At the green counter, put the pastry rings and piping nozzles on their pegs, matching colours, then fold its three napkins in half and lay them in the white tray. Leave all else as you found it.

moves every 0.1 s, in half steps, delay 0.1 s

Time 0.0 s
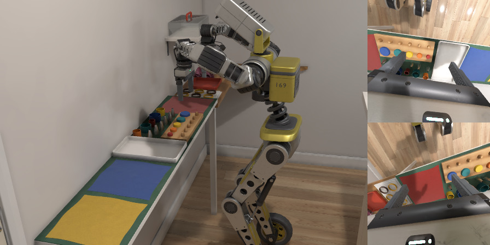C524 R525660769500600500462500408110e560617831 L496659688500600500463500407110e521600620

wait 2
L496500495501498502500
L488498489503494501500
L482496483503492503500e512508486
L478496478504490505500e517508482
L472496471506486506500e520516477
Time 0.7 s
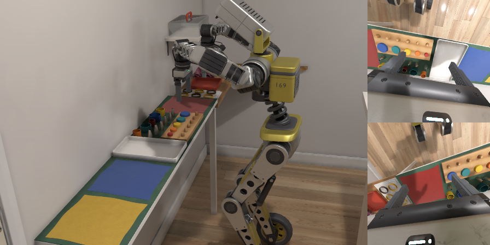C524 R525660769500600500462500408110e560617831 L493658685498600502467501406110e522602618

L468496464506482506500e520524471
L466500458508482506500e522530470
L463502455509480508500e523536467
L461506451511480507500e523542467
L461512451512480505500e519548469
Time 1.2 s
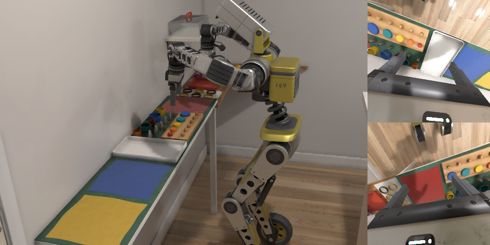C524 R525660769500600500462500407110e560617831 L484658675491599509483508402110e528609610

L463520455512480505500e514556472
L465528461511482503500e511562475
L464534467511486501500e503566482
L465540475511488501500e496568489
L465544488511490501500e488568495
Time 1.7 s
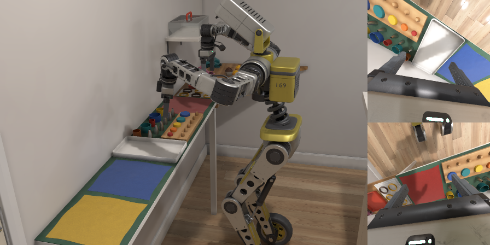C524 R525660769500600500462500408110e560617831 L474665664487597519499519402110e531625603

L465546503508494499500e480568504
Re500500500 L467548515506500498500e469564514
L467548527504504499500e462558520
L467542540503506501500e457554528
L468538550501508502500e452540534
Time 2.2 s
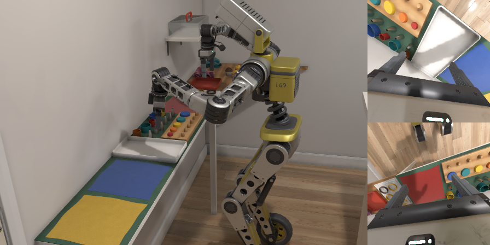C524 R525660769500600500462500408110e560617831 L465678668487596526500526403110e524643606

L469532554497512503500e449530539
L470524558493514504500e447522544
L473518559492514507500e449512545
L472510557490514509500e453504544
L475506554488514510500e457498543
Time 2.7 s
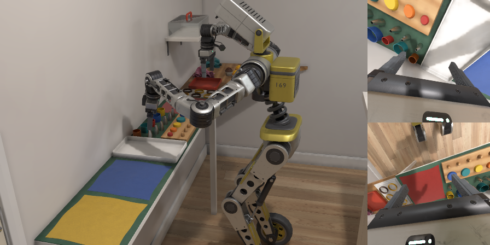C524 R525660769500600500462500408110e560617831 L457685683486597522488521403110e511651617

L476500550487512511500e459488542
L478496543487512511500e463484541
L480494538487510511500e470488537
L484494530488510510500e476486531
L487492525490508509500e481482525
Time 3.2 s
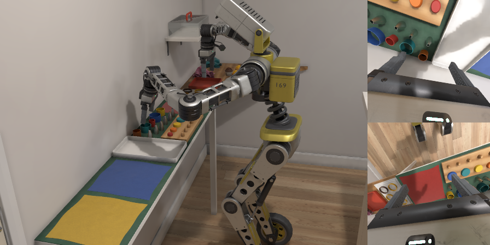C524 R525660769500600500462500407110e560617831 L451684695479597512476507403110e500649628

L489492518492506509500
L492494513495504506500
L494498506497502503500
hold
L501500502
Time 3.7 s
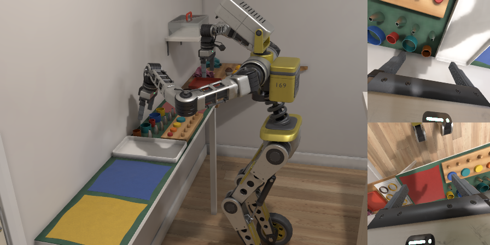C524 R525660769500600500462500407110e560617831 L448683699474596508471500404110e497646633

hold
hold
L492510502500500500490
L483524505500500500470
L471538509
L464546513500500500480
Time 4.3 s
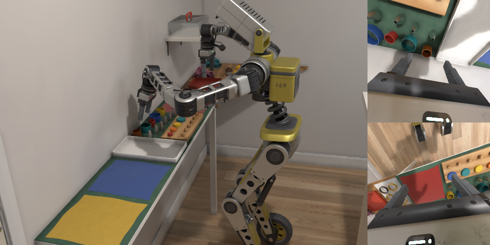C524 R525660769500600500462500408110e560617831 L446686700474596507471500404080e496647634

L462550514
L464550513500500500489e491512524
L470544512
L479538507
L489534504
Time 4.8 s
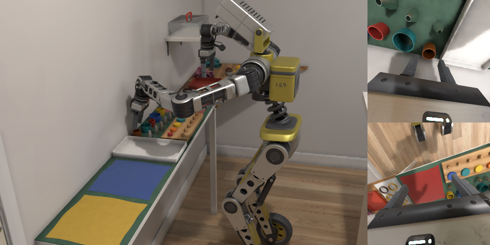C524 R525660769500600500462500407110e560617831 L437699703475597507471500404049e493651641

L494530502
L498528501
L500528500
L500528500
L500524500
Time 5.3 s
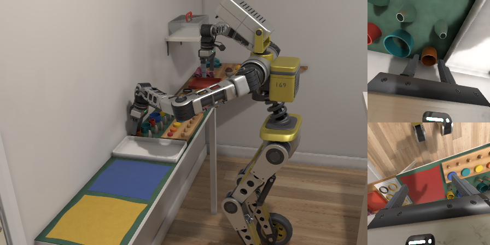C524 R525660769500600500462500407110e560617831 L436706704475596507471500404049e494655642

L500514500
hold
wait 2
L500500500500500500495
hold
hold
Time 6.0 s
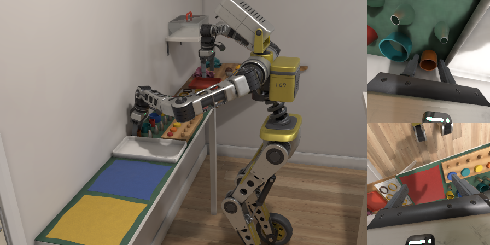C524 R525660769500600500462500408110e560617831 L436710704475596508471500404049e494656642

L500500500500500500495
hold
L500500500500500500495
hold
L500500500500500500495
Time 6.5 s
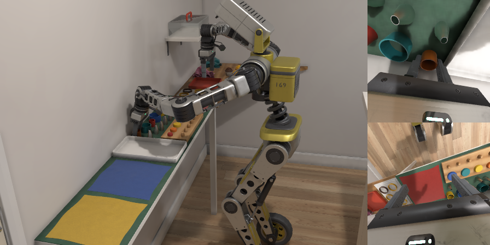C524 R525660769500600500462500408110e560617831 L436710704475596508471500404038e494656642

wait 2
L500484500
L500468500
L500452500
L504446501
L517446501
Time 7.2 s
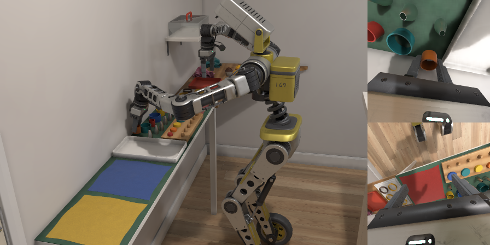C524 R525660769500600500462500408110e560617831 L436702704474596508471500404038e493654642

L532454500
L555474501e509484474
L575490504
L585500502
L587500502
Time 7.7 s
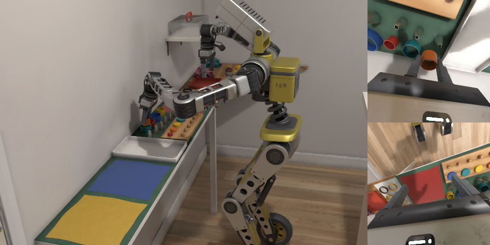C524 R525660769500600500462500408110e560617831 L450694704474596508471500404038e495650636

L587502502
L585502502
L581504504
L572506502
L555514501
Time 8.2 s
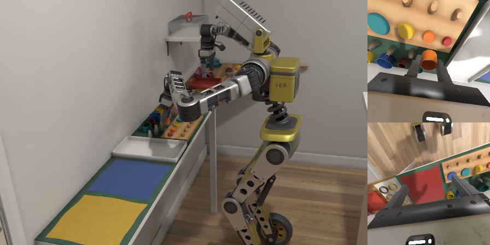C524 R525660769500600500462500407110e560617831 L472694704474596508471500404038e499651630

L536524501
L517530501
L504528501
L500518500
hold
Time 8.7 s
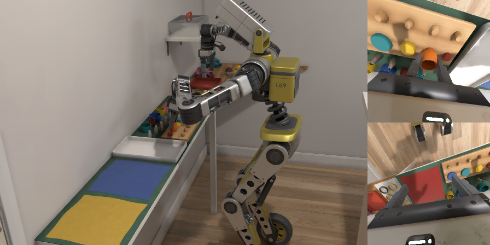C524 R525660769500600500462500407110e560617831 L479701705475596507471500404038e500653629

hold
hold
L500506500
L500512500
L500514500
L501514502
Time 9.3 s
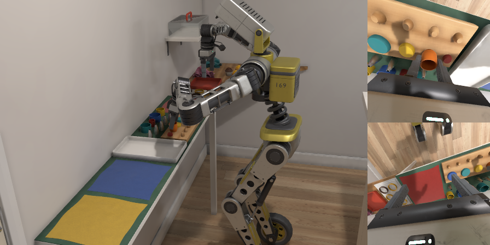C524 R525660769500600500462500407110e560617831 L479702705475596507471500404038e501654629

L501514502
L500512500
hold
hold
L500504500500500500510
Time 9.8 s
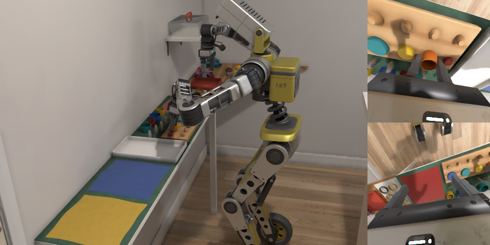C524 R525660769500600500462500407110e560617831 L479704705474596508471500404038e501655629

L500502500500500500506
L498498501
hold
hold
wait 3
L500484500
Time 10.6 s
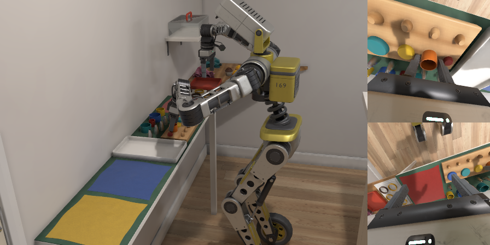C524 R525660769500600500462500408110e560617831 L479704705474596508471500404044e501655629

L500468500e496482499
L494456506
L484452516
L465468536
L449488556
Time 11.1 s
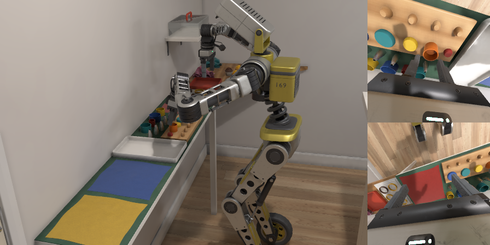C524 R525660769500600500462500407110e560617831 L478697706474596508471500404044e499652631

L437498566
L434500569
L434502569
L437504566e477492572
L448512554e485498559
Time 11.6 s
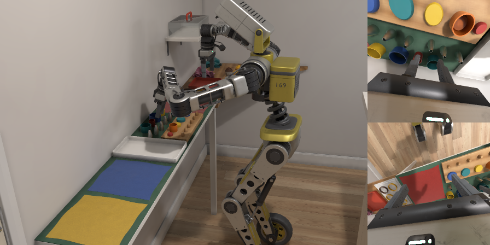C524 R525660769500600500462500408110e560617831 L461694723475597507471500404044e490653650

L461518542e492504547
L478532524
L490540509
L497544503
L498542501
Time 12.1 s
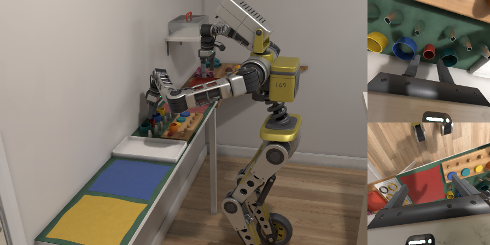C524 R525660769500600500462500407110e560617831 L452701733475597507471500404044e488654661

L500540500
L500532500
L500518500
hold
L500500500
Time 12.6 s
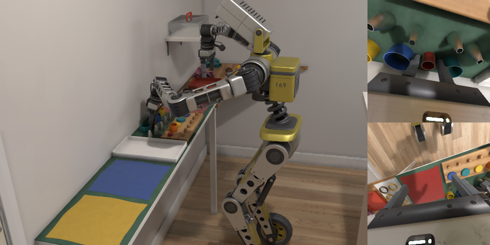C524 R525660769500600500462500407110e560617831 L452710733475596507471500404044e489658661

hold
L500500500500500500495
hold
L500500500500500500495
hold
L500500500500500500495
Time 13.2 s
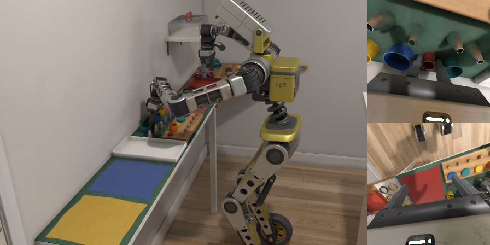C524 R525660769500600500462500408110e560617831 L452710733474596508471500404034e489659661

hold
L500500500500500500495
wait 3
L500484500
L500468500
L500452500
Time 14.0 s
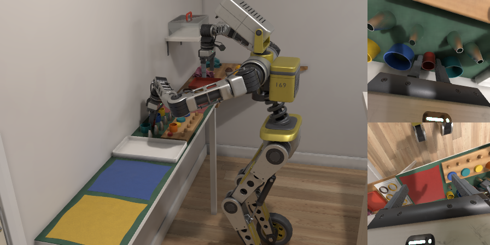C524 R525660769500600500462500408110e560617831 L452709733474596508471500404031e489658661

L501444497
L504442492
L511448482
L525468459e505484456
L536486436e514488431
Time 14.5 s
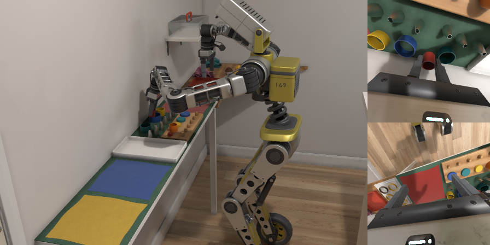C524 R525660769500600500462500408110e560617831 L453696732474596508471500404031e488653659

L545498423
L548500420
L549500417
L549502417
L547502422
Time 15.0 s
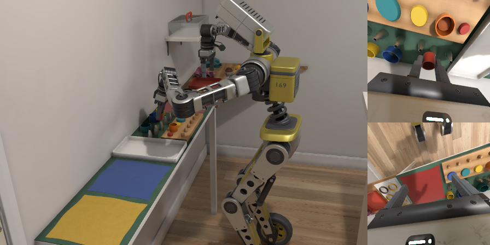C524 R525660769500600500462500407110e560617831 L463692714474596508471500404031e495651637

L542502428
L534508441
L526516456
L514528477
L505534490
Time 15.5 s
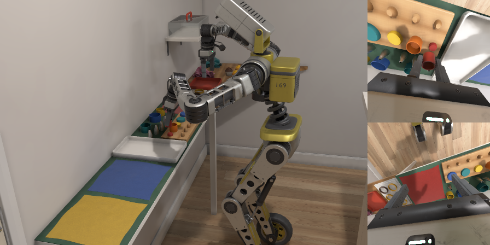C524 R525660769500600500462500408110e560617831 L474694695474596508471500404031e507648620

L501532497
L500524500
L500520500
L500518500
L500516500
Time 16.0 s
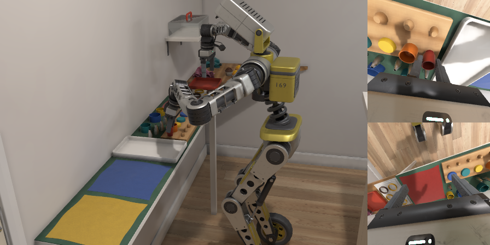C524 R525660769500600500462500408110e560617831 L476701693474596508471500404031e508650619

L500512500
L500508500
hold
hold
L500500500500500500510
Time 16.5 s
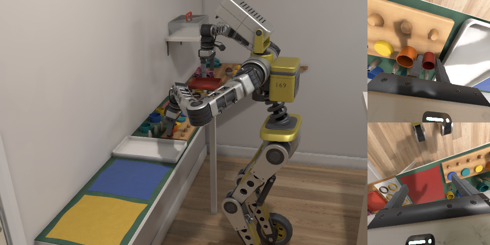C524 R525660769500600500462500407110e560617831 L476704692474596508471500404031e509651619

L500500500500500500506
hold
hold
hold
hold
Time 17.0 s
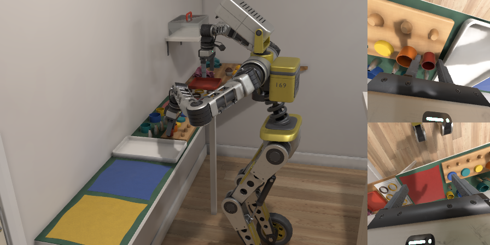C524 R525660769500600500462500407110e560617831 L476704692474596508471500404038e508651619

hold
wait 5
L500484500
L498468501
L492454507
L482452516500500500509
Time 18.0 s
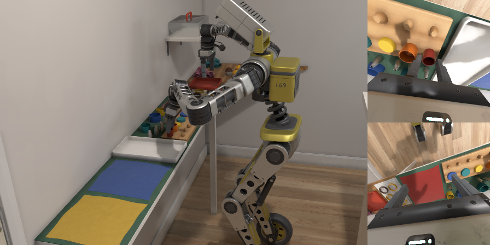C524 R525660769500600500462500408110e560617831 L476701693474596508471500404037e508650619

L460468534e465496541
L442490550500500500510e455504556
L431500562e452508566
L428502565500500500508
L426500563
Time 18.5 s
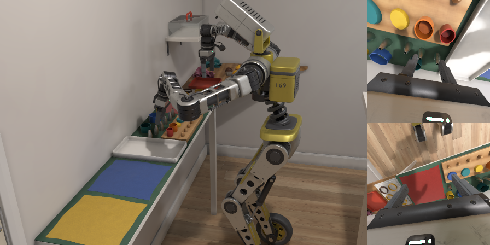C524 R525660769500600500462500408110e560617831 L464694703475596508471500404053e499650630

L429502560501500502504
L440510550
L456518539
L473530521
L488540510
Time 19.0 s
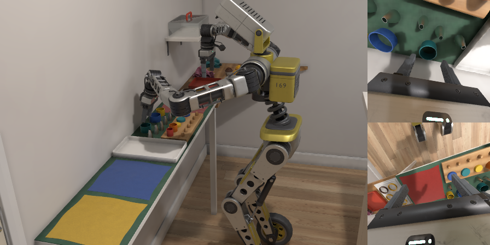C524 R525660769500600500462500407110e560617831 L446697718475596508471500404065e491652648

L497546503
L498544501
L500538500
L500530500
L500518500
